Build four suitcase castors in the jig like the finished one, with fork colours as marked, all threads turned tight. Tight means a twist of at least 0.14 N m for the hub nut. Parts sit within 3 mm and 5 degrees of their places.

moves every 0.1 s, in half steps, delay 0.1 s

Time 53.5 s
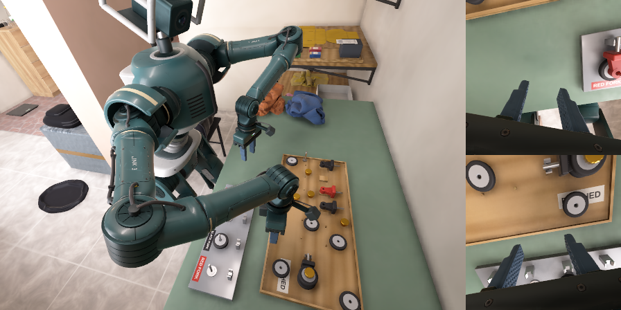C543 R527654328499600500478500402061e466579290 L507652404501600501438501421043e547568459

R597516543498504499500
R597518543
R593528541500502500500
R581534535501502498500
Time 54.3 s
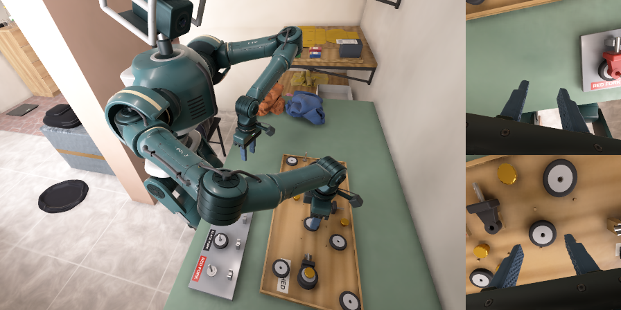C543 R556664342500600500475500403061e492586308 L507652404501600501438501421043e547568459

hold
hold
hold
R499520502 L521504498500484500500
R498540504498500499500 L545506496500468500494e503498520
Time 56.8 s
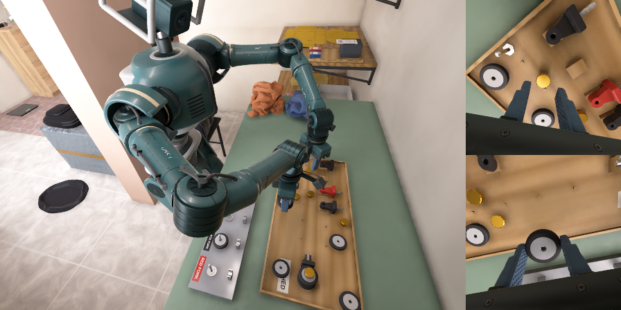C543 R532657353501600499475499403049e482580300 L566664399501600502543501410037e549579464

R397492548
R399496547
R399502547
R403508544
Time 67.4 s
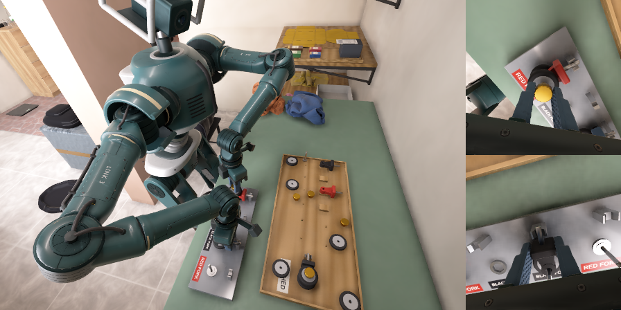C543 R490669325500600499474499403033e433584284 L494660371501600500541500409025e535575425

L501502498501616498500
L501502498500616500500
L503502499500616500500
L503502499500614500500
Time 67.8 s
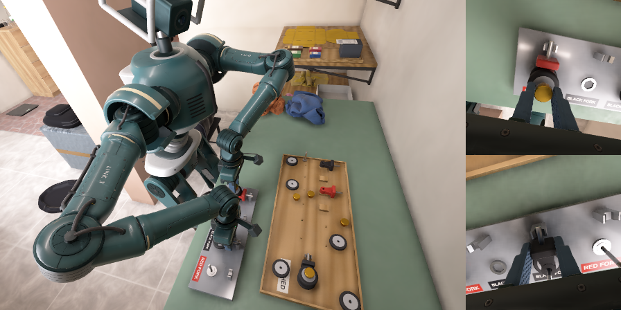C543 R490669325500600499474499403033e433584284 L494660371501600501452501412025e535576425

L501502498498614499500
L501502498498616499500e498496499
Re507494499 L501502498500616500500
L501502498500614500500
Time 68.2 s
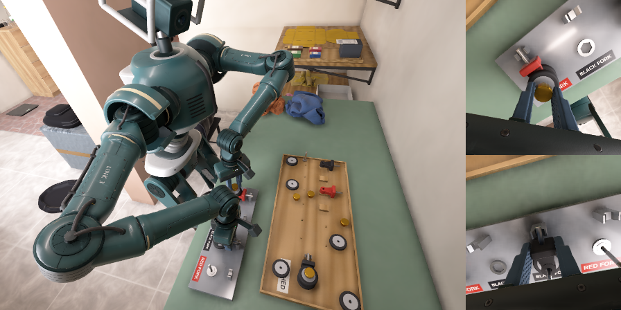C543 R490669325500600499474499403033e433585284 L494660371501600501406501466025e535576425

L501502498500602500500
L501502498498582499500
L501502498498548499500
hold
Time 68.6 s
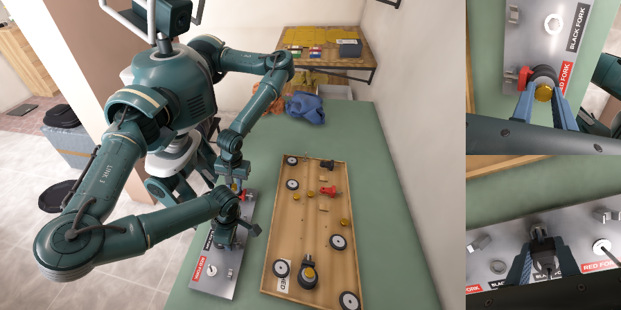C543 R490669325500600499474499403033e434583284 L494660371501600501408501540025e535576425

hold
L501502498500500500500
hold
hold
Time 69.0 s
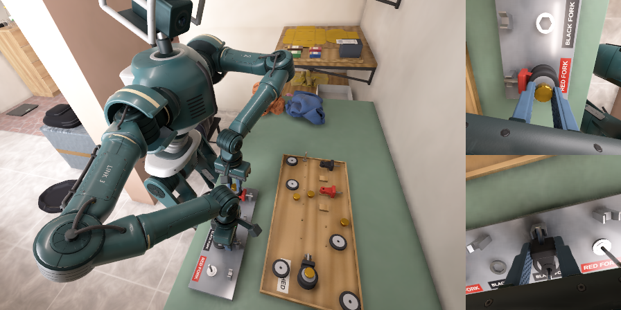C543 R490669325500600499474499403033e434583284 L494660371501600501410501544025e535576425

R500504500501500503510 L501502498500484500510
L501502498500464500500
R500502500500500500500 L501502498498432499500
R500496500 L500500500498404499500
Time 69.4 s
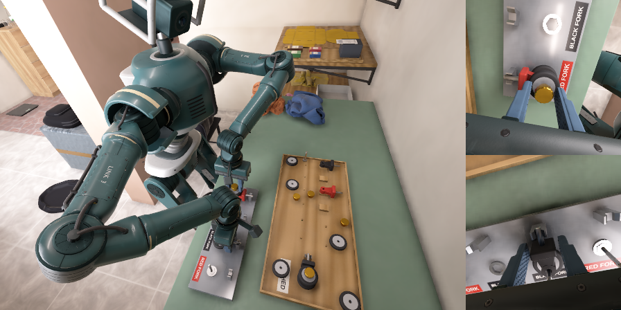C543 R490670325499600499474499403043e435584284 L494661371501600501404501528035e535576425

R500478500 L500498500500392500500
R503456499 L500498500500390500500
R516436499 L500500500500388500500
R536430500500500500518 L500500500500388500500e496490495
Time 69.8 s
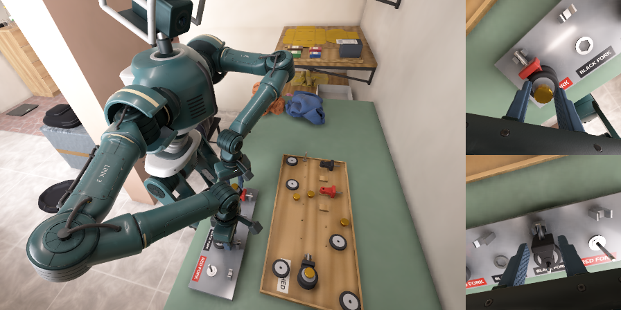C543 R490664325500600499474499403043e432583284 L494660371501600501412501453035e535576425

R565446500 L500500500500388500500
R589470501 L500500500500390500500
R603486501 L500500500500390500500
R603494501 L500500500500390500500
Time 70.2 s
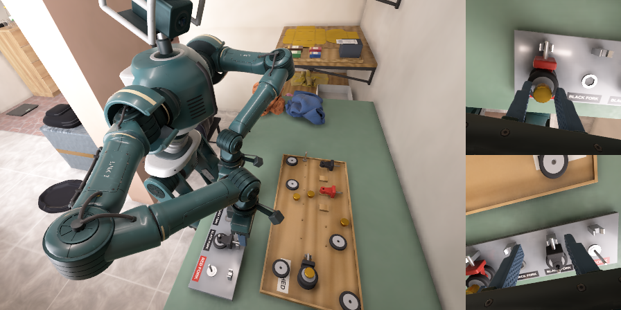C543 R507653325499600499474499403061e447579285 L494660371501600501481501402035e534575425

R604498500 L500500500500390500500
R604500500 L500500500500388500500
R604504500e587494532 L500500500500388500500
R603506501e585496537 L500500500500390500500
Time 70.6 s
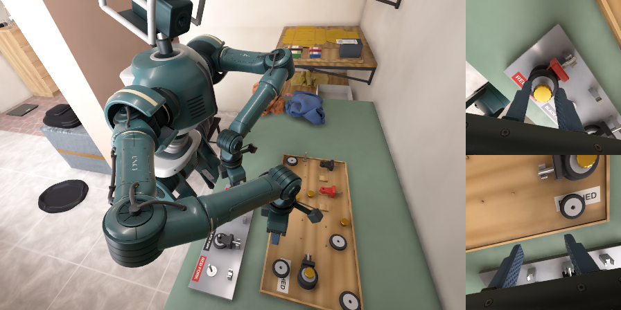C543 R526653325499600499474499403061e461579288 L494660371501600501548500413035e534574425

R604508500 L500500500500390500500
R604510500 L500500500500388500500
R604514500 L500498500500388500500
R603518501 L499500502500388500500
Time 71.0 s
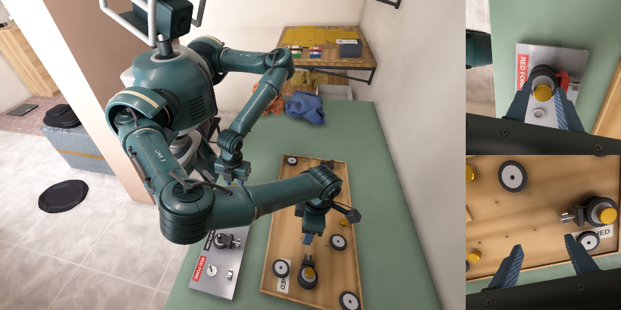C543 R548655325499600499474499403061e478580297 L494660371501600501596499473035e534574425

R599526499 L499500502500390500500
R595532499 L500500500500390500500
R572538499 L500500500500390500500
R546538499 L500500500500390500500
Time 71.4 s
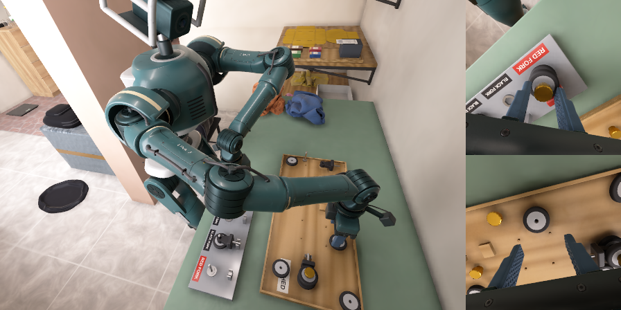C543 R568660326499600500474499403061e494586311 L494660371501600500587499550035e534573425

R521526498 L500500500500402500500
L500500500500420500500
L500500500500452500500
hold
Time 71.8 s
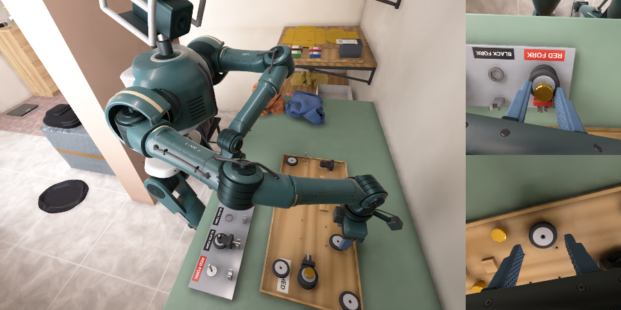C543 R572664326499600499474499403061e500590318 L494660371501600500539500592035e534572425

hold
L500500500500500500500
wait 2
R500518500 L500500500500516500477
R499538502 L500500500500536500500
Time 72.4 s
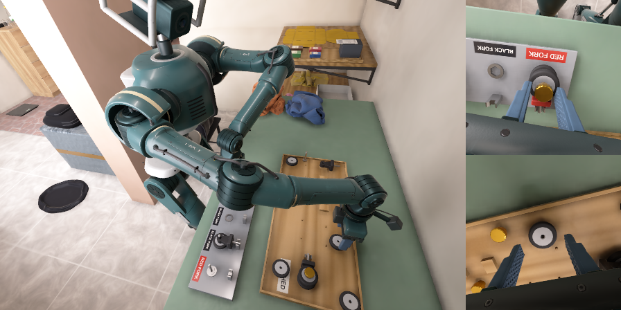C543 R572664326500600499474499403061e499590318 L494660371501600500536500593035e534572424

R498550504 L500500500500568500500
R500544500 L500500500500594500500
R500530500 L500500500500608500500
R502516501500500500474 L500500500500610500500
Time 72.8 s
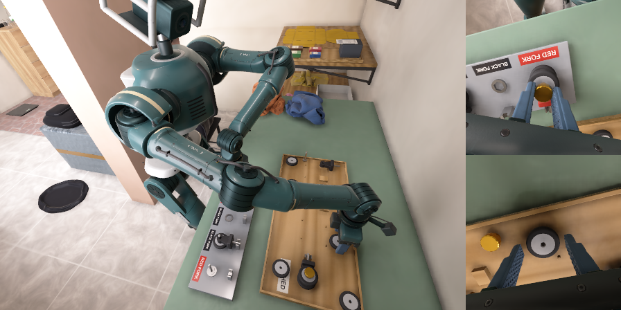C543 R572673326500600499474499403061e500595320 L494660371501600500573499569025e534573425

L500500500500610500500
R500500500 L500500500500610500500
L500500500500612500500
L500500500500612500500
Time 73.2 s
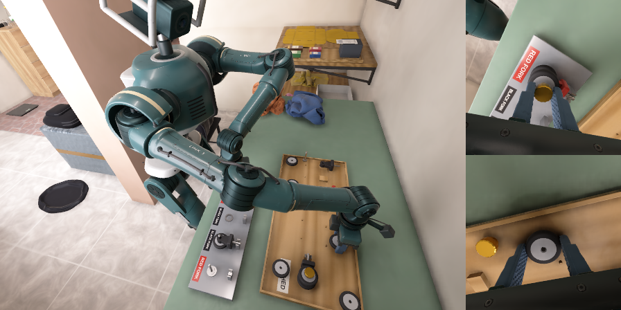C543 R572675326500600499474499403048e501596321 L494660371501600501599499487025e534575425

L501502498500612500500
R500498500 L501502498500612500500e500498500
R498486499 L500502500500610500500
R489468499 L500502500498610499500
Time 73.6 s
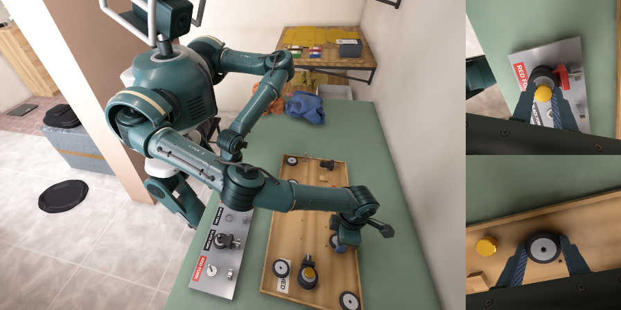C543 R572674326500600499474499403048e500596321 L494660371501600501560500420025e534575425

R466450500 L500502500497612501500
R441440501 L501502498499612502500
R419444501 L501502498500610500500
R405454501 L501502498500610500500
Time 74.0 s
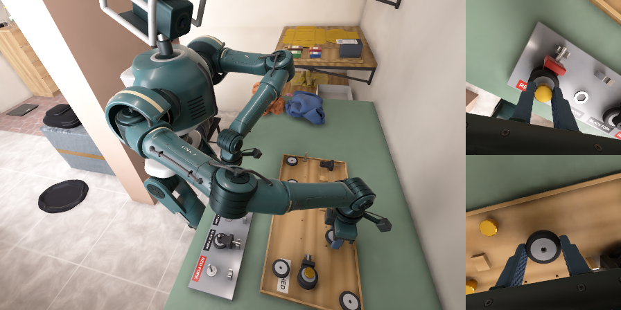C543 R566666326500600499474499403048e495589311 L494660371501600501495501400025e535576426

R398466501 L500502500498612499500
R395474502 L500502500498612499500
R394480501 L501502498500612500500
R391484502e420480454 L501502498500612500500e500504500
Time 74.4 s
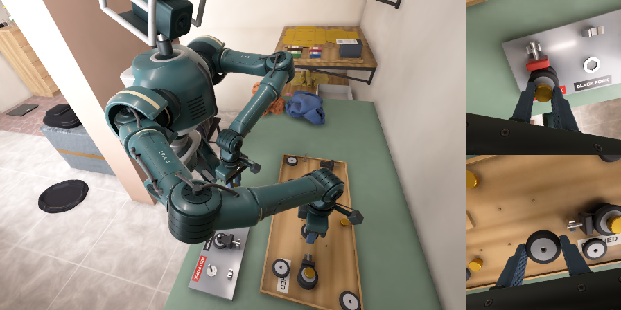C543 R545658326500600499474499403048e479582297 L494660371501600501425501433025e535577426

R391488502 L501502498500610500500
R392492500 L500502500499608502500
R392496500 L500502500499598502500
R392496500 L500502500500582500500e500498500
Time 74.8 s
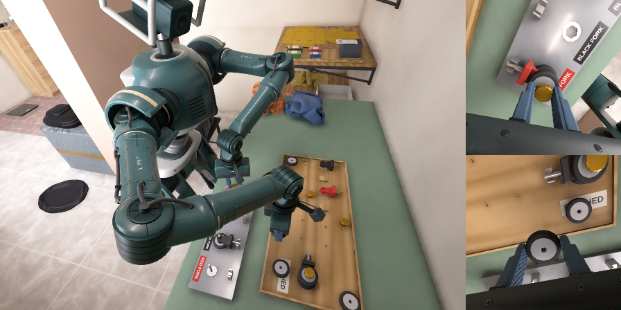C543 R523655326500600499474499403048e461579288 L494660371501600501400501506025e535578426

R393498503 L500502500500548500500
R393502503 L500502500500518500500
R391506502
R396508500
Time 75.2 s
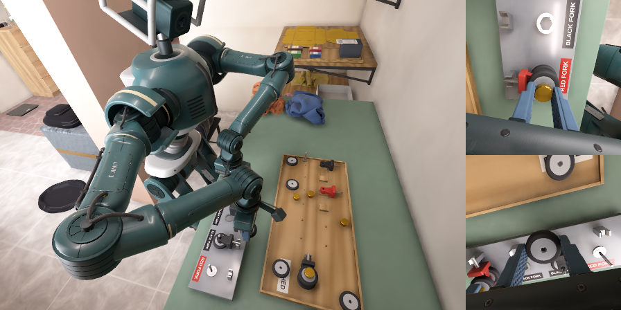C543 R501655327500600499474499403048e441581284 L494660371501600501410501543025e535577426

R416510502
R438512502
R466510500
hold
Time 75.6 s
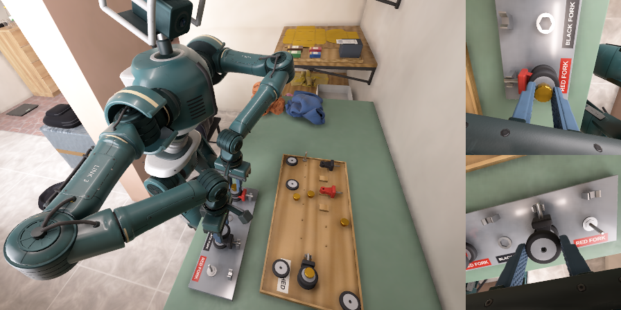C543 R483657327500600499474499403048e423583285 L494660371501600501410501544025e535577426

hold
hold
hold
hold
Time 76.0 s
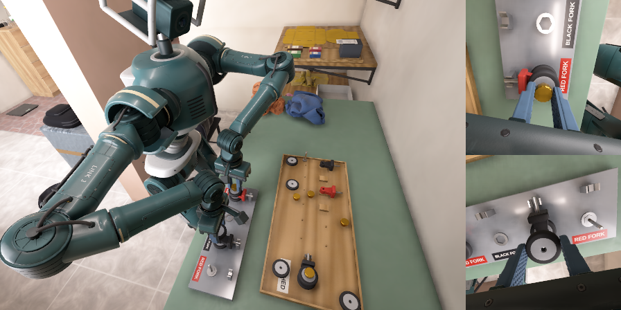C543 R481657327500600499474499403048e422583285 L494660371501600501410501544025e535577426

R501500498
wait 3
R500510500
R499520502
R499524502
R500522500
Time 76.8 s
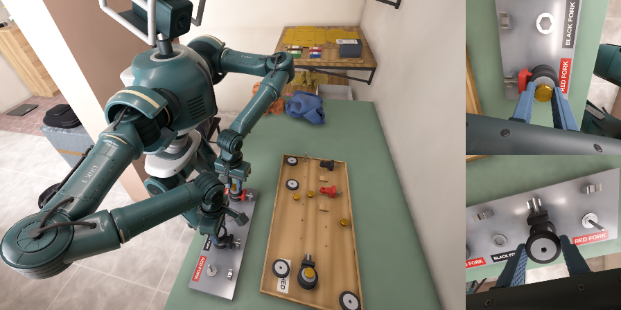C543 R481659327500600499474499403048e422584285 L494660371501600501410501544025e535577426

R500522500
R500522500
R500518500
R500512500
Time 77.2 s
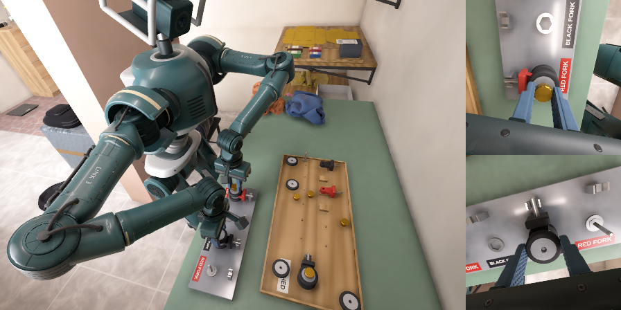C543 R481664327500600499474499403048e424584285 L494660371501600501410501544025e535577426

hold
hold
hold
R500502500500500500510 L500502500500484500510
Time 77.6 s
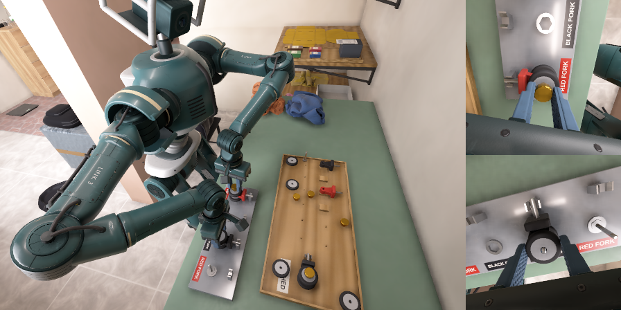C543 R481666327500600499474499403048e425585285 L494660371501600501410501544025e535577426

L500502500500464500500
L500502500500432500500
R500496500500498500500 L498500499500406500500
R500478500500492500500 L500498500500392500500e498492499
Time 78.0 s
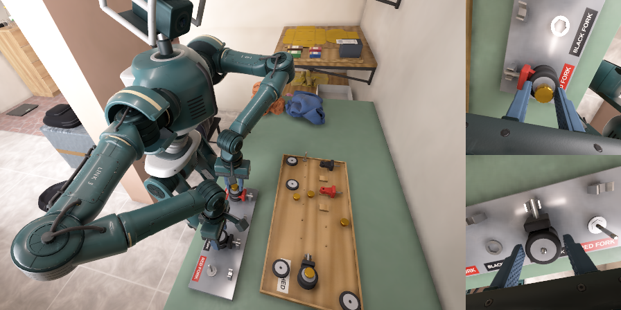C543 R481666327500600499474499403058e425585285 L494661371501600501401501511035e535578426

R505458503500488500479 L500500500500390500500
R528448515500486500500e527486496 L500500500500388500500
R557450529500484500500e576476492 L498500499500388500500e498496499
R580464541500484500500 L500500500500388500500
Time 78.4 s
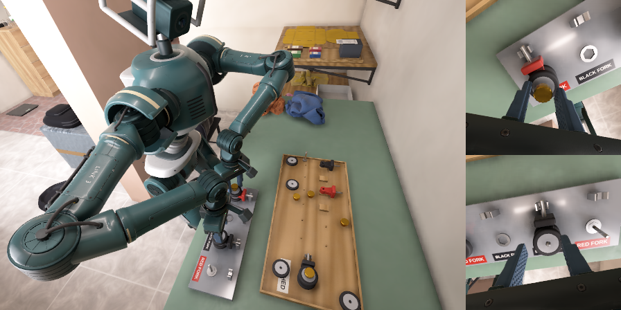C543 R485657329500600499482499402045e425584285 L493660371501600501423501437035e535576425

R592480548500484500500 L502502501500390500500
R594490553500486500500 L500498500500390500500
R596496554500484500500 L500500500500388500500
R597498552500484500500 L500500500500388500500
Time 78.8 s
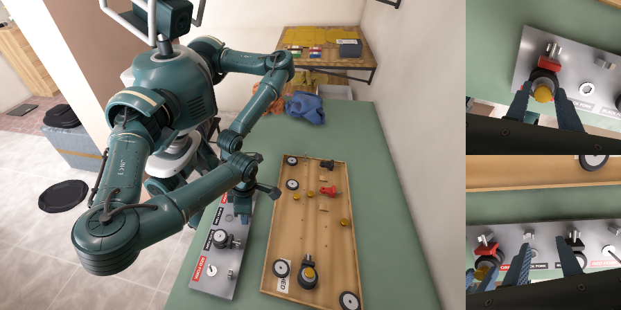C543 R504653339500600498494498400037e451579286 L494661371501600500490501400035e535576425

R597500552501484498500 L500500500500388500500
R595504551501484498500e599494549 L500500500500390500500
R595506551501484498500 L500500500500390500500
R596506550500486500500 L500500500500388500500
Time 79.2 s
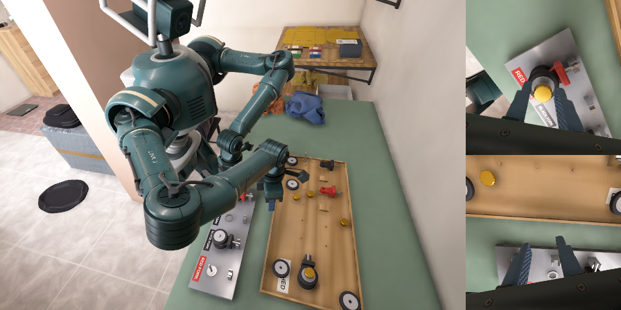C543 R524653350500600498505498400037e474578294 L494661371501600500564500423035e535576425

R595510551500486500500 L500500500500388500500
R595514551501484498500 L500500500500390500500
R595516551501484498500 L500500500500390500500e498490499
R594522549501484498500 L500500500500390500500
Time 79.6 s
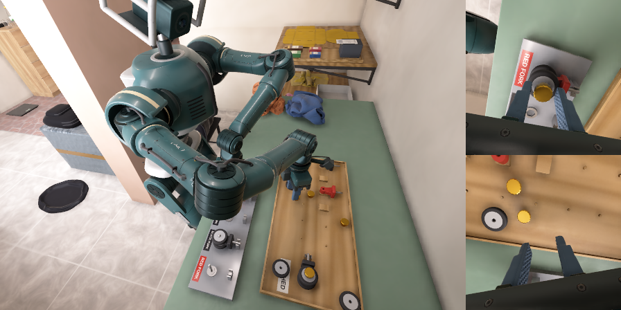C543 R546656362500600499518499402037e495581311 L494661371501600500600499502035e534575425

R589528546501484498500 L500500500500388500500
R568534535501484498500 L500500500500388500500
R544534523498486499500 L500500500500392500500
R522524509498490499500 L500500500500402500500
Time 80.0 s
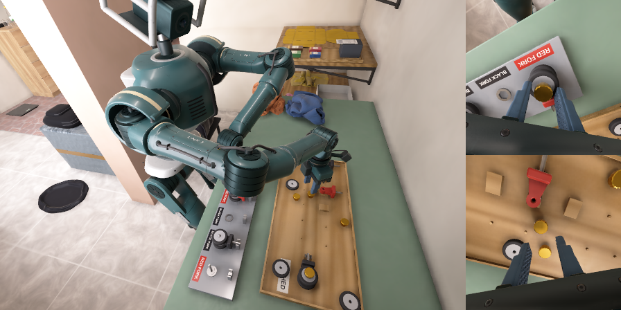C543 R561662370499600499529499404037e504587325 L494661371501600500569499573035e534574425

L500500500500420500500
R501502498501500498500 L500500500500452500500
R498500499
L500500500500496500500
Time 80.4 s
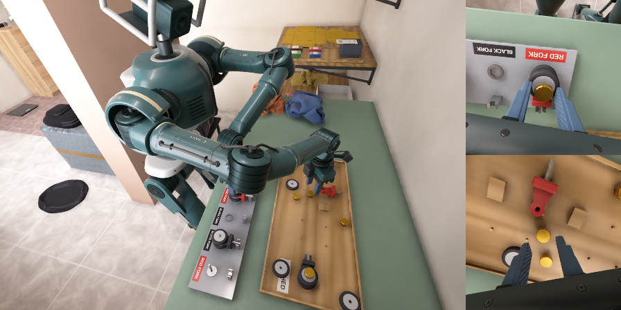C543 R562663371500600499530499405037e504588326 L494661371501600500537499593035e534573425

hold
hold
R503518499 L500500500500516500477
R503538499 L500500500500536500500
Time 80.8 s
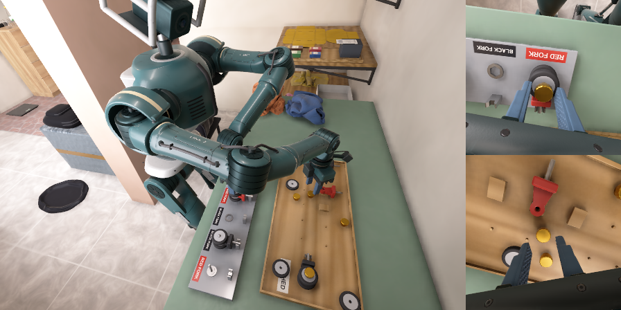C543 R562664370500600499530499405037e504589326 L494661371501600500540499592031e534573425

R502550501 L500500500500568500500
R502544501 L500500500500594500500
R500530500 L500500500500608500500
R500516500498500499475 L500500500500610500500
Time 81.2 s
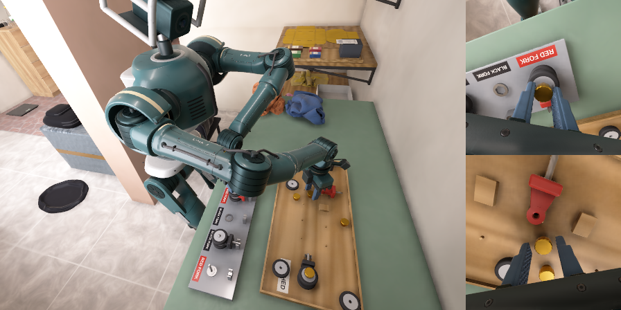C543 R562673371500600499530499405037e505593328 L494661371501600500579499562025e534574425

L500500500500612500500e500500500
R500500500500500500500 L500500500500612500500
L500500500500610500500
L500500500500610500500
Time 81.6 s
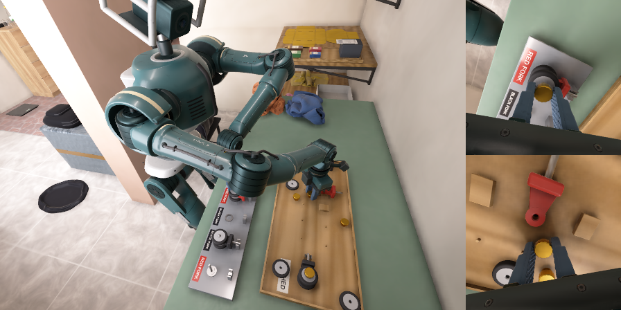C543 R562674371500600499530499405025e505594328 L494661371501600501599499487025e534575425

R500500500 L500500500500612500500
R500498500 L502500501500612500500
R496486498 L502500501500612500500
R491468495 L502500501500610500500
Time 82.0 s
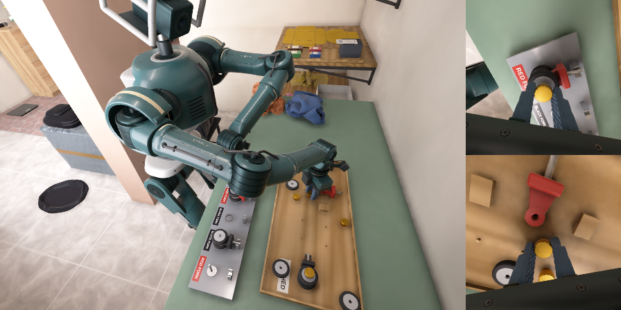C543 R562673370500600499530499405025e505593328 L493661371501600501552500414025e535576425

R472450485 L501500498500610500500e500498500
R447440472500498500500 L501500498500610500500
R428442461 L501500498498612499500
R416454454 L501500498498612499500
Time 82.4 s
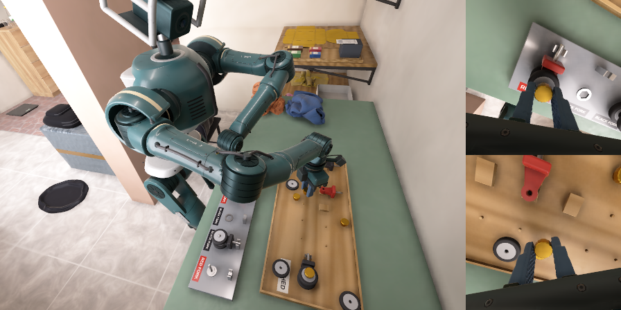C543 R554663367501600498531498405025e501588320 L494661371501600501486501401025e535576425

R410466451e439466426 L501500498498612499500e500502500
R407474450e431472428 L501500498498610499500
R405480449e427478436 L501500498498610499500
R405484449501498503500 L501500498500612500500e500500500
